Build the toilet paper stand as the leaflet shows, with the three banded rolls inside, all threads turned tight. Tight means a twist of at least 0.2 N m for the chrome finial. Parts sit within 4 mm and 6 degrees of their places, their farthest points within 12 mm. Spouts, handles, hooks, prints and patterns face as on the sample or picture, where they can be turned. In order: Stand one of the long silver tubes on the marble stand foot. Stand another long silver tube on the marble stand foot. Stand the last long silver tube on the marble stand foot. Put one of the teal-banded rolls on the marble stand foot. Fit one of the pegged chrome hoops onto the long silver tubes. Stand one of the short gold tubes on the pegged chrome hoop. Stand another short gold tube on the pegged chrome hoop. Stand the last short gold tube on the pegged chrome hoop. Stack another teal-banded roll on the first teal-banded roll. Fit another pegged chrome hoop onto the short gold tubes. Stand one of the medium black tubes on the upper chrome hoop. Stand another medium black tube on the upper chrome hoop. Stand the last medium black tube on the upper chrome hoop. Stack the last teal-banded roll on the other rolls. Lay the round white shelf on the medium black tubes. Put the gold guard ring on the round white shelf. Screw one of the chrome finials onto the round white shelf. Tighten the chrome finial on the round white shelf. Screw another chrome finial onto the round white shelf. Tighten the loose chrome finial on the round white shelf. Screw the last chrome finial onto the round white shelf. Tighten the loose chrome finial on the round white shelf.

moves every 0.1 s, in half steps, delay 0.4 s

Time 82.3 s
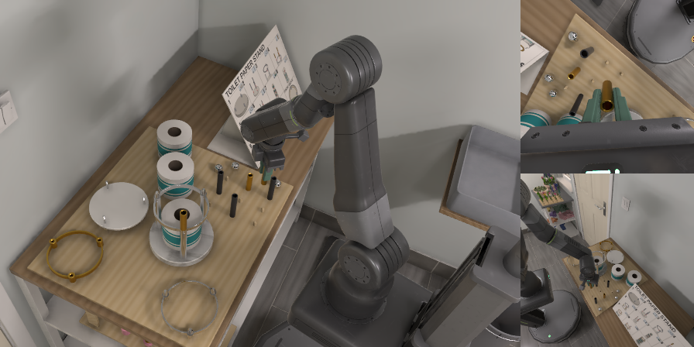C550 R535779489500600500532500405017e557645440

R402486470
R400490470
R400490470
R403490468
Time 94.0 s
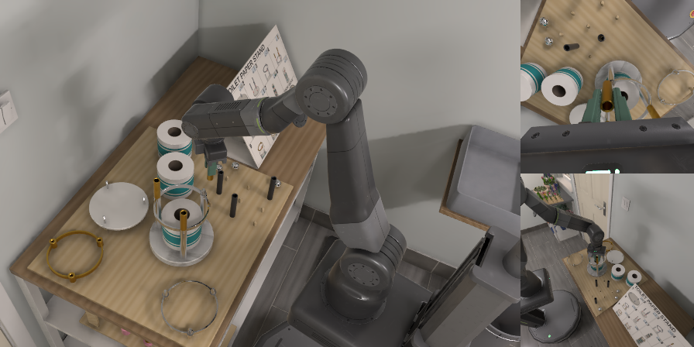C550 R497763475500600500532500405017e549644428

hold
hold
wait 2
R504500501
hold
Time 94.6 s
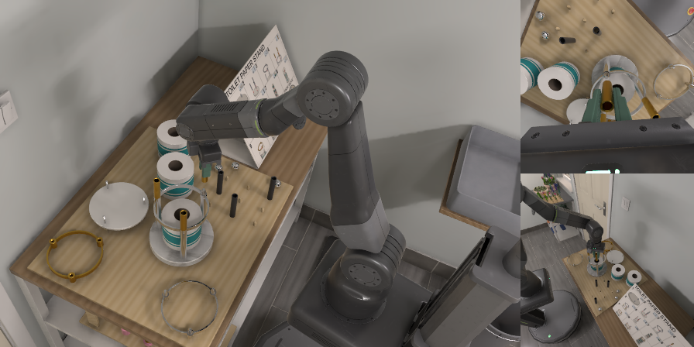C550 R495762472500600500532500405017e549644426

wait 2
R500512498
R500526500
R500538500
R502544500
R502540500
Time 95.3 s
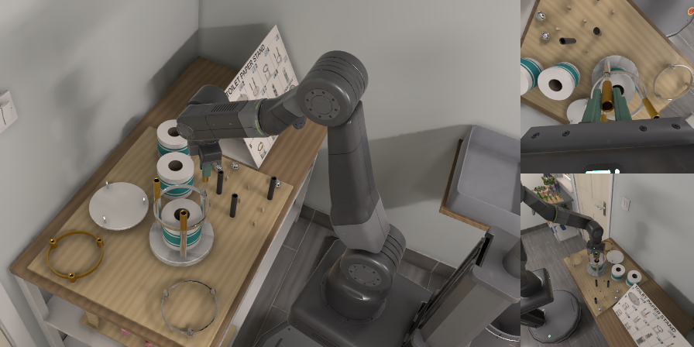C550 R495762472500600500532500405017e549644426

R502528500
R502522499
R502520499
R502524499
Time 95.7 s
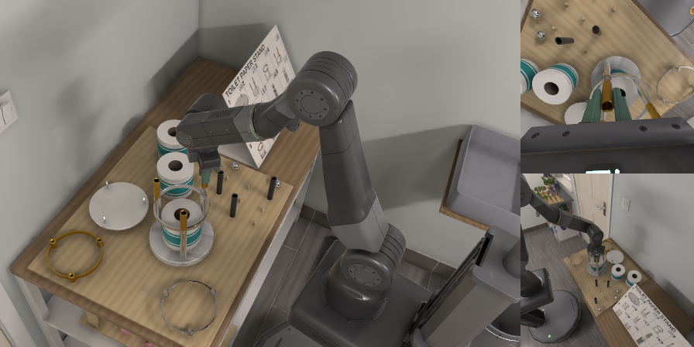C550 R495770473500600500532500405017e544646428

R502526499
R502518499
hold
R502502499
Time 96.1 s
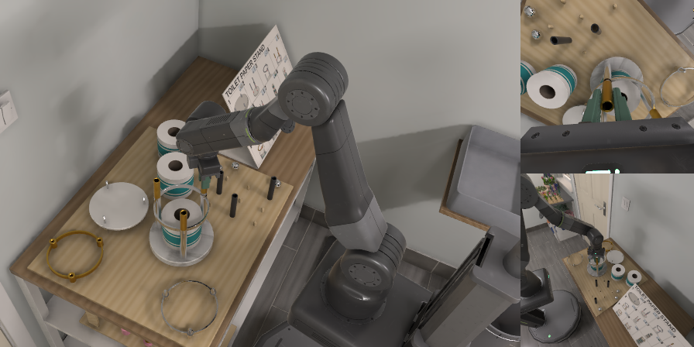C550 R495775473500600500532500405017e541648430

R502498499
R502496499
hold
hold
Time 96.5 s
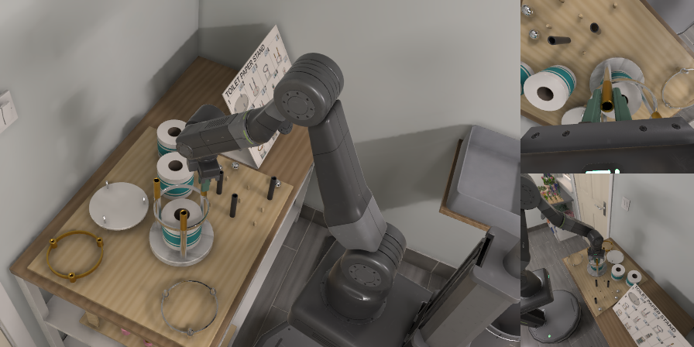C550 R494777473500600500532500405017e540649431

R504496499500500500519
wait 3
R502496500
hold
R500490500
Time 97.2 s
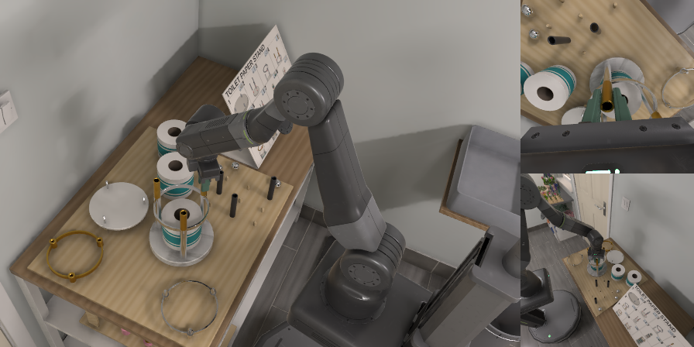C550 R494777473500600500532500405017e540649431

R502474499
R502450499
R500428500
R495428513500504500500
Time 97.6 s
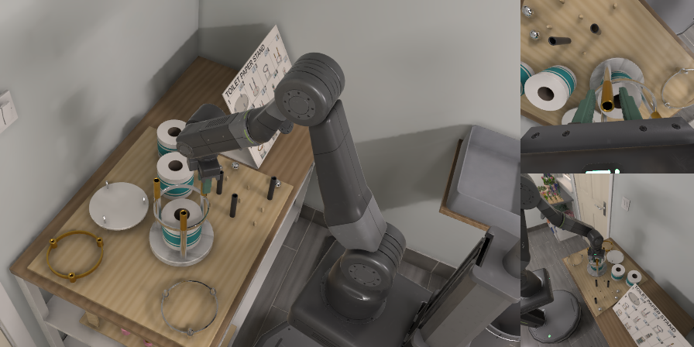C550 R495777473500600500532500405036e540649431

R486450532500512500500
R474482556500518500503
R464514574500524500500
R459534585500530500505
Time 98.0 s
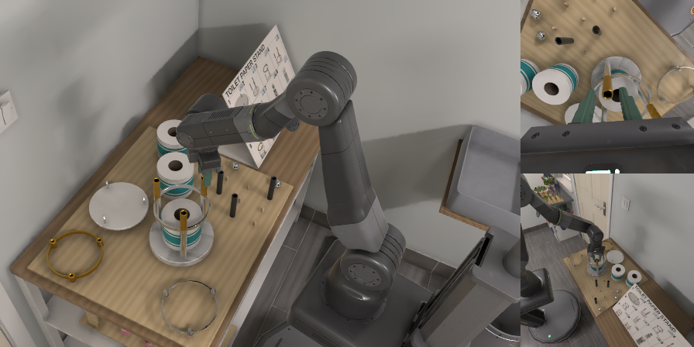C550 R495767473500600500532500405036e546645428

R458540589500530500500
R458540591500530502505
R458542591501530502500
R458542591502530500500
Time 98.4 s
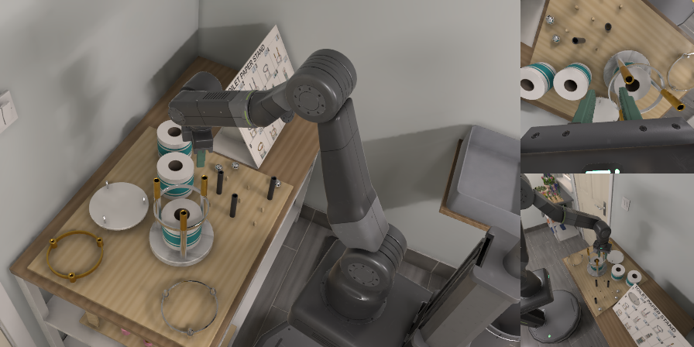C550 R489762484500600500519500402036e543648433

R456540590502530500500
R458540591502532500504
R458540589502532500500
R462544581500528502500
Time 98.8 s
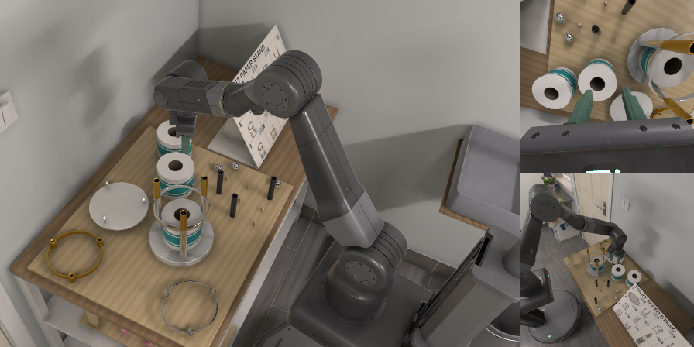C550 R479771504500600499496499400044e532661447

R468550566500522502500
R479548544502514500500
R489542520502506500500
R497528503
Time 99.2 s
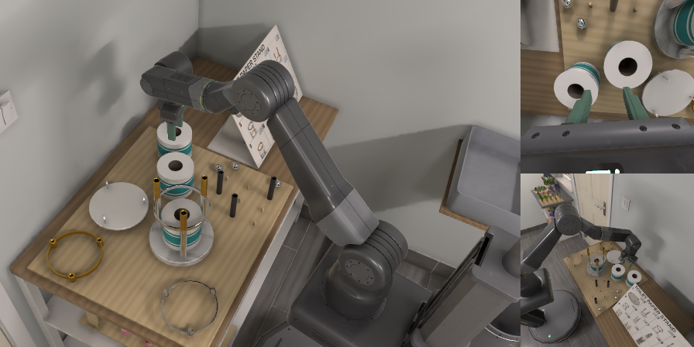C550 R470780525501600500472500404048e522680460

R500512498
hold
hold
hold
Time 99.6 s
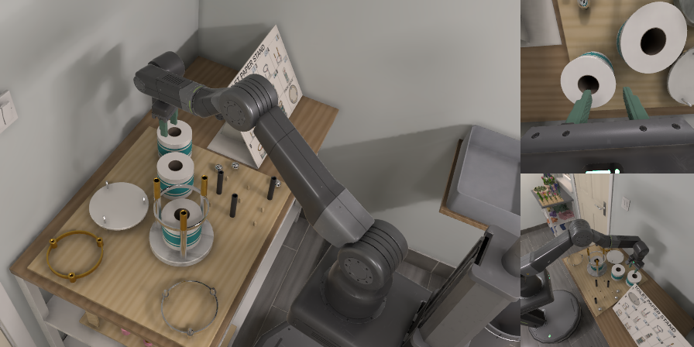C550 R464791535500600500461500408048e517695468

hold
R499498496500502500500
hold
R500498498
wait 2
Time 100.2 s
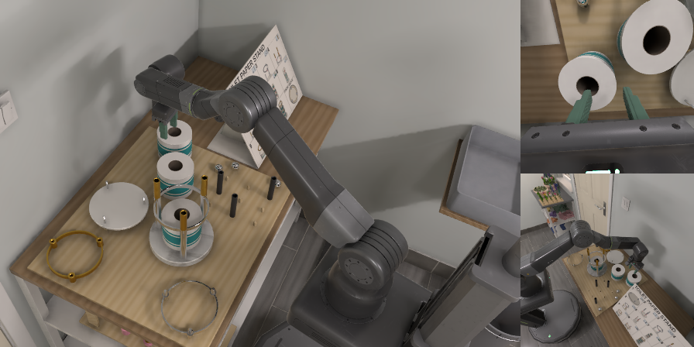C550 R464793535500600500461500408048e517696468

R502514500
R502534500
R502554500
R500560500
R500550500
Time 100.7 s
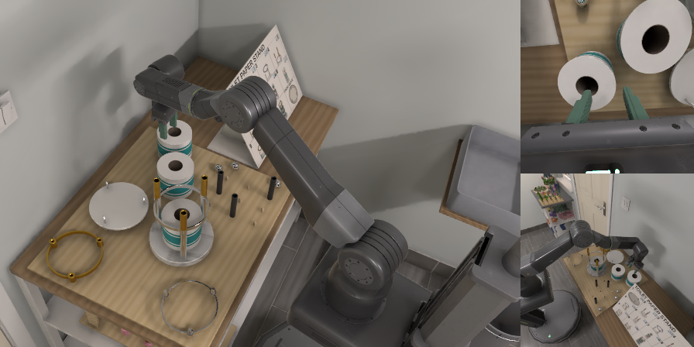C550 R464793535500600500460500408048e517696468

R500532500
R502516499
hold
hold
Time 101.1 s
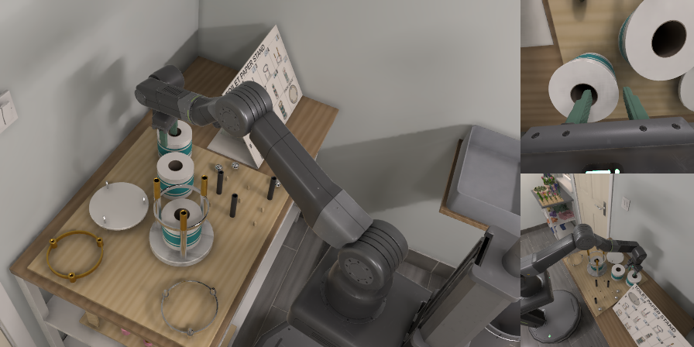C550 R464802535500600500460500408048e515702470

R500496498500500500479
hold
hold
hold
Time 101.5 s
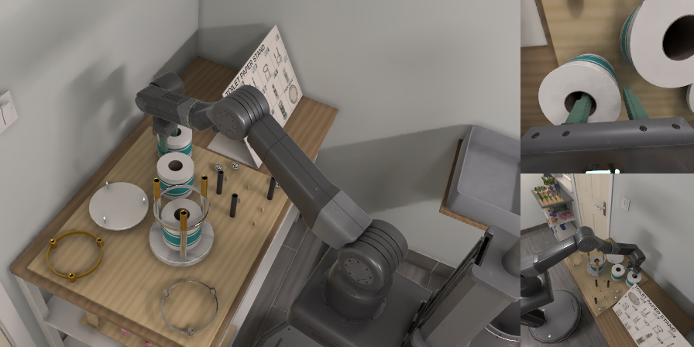C550 R464808536500600500460500408048e514705471

hold
hold
hold
R502498499502500500494
